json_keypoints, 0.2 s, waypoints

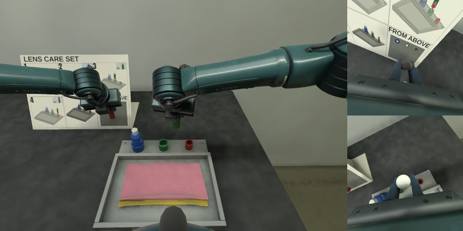R 513 -12 161, 56 -11 -82, -20 -98 -1, 27. L 582 235 126, 56 11 -82, 20 -98 0, 18. Base. Head 0 41. Camera 114 0 498, 75 0 -66, 0 -100 0
{"right": {"points": [445.6, 1.1, 259.3, 517.7, 11.3, 161.0, 508.5, -34.4, 160.6]}, "left": {"points": [514.7, 221.8, 224.5, 585.9, 216.7, 126.2, 578.2, 254.3, 126.1]}, "base": [0.0, 0.0, 0.000], "head": [-0.001, 0.716]}

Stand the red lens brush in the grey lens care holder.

{"right": {"points": [430.2, 39.0, 252.6, 499.7, 36.6, 154.3, 495.7, 16.6, 154.0]}, "left": {"points": [514.6, 222.0, 224.5, 584.0, 225.9, 126.2, 580.0, 245.4, 126.1]}}
